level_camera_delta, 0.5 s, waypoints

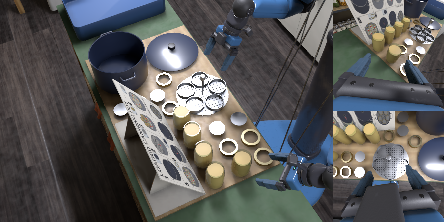R 117 1095 993, -41 87 -28, -56 0 83, 94. L 249 1131 545, -70 57 42, 51 -1 86, 94. Base. Camera 1288, -5 82 57, 100 6 0

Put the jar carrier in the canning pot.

R501500501500500500500 L502499501500500500500 B516498503
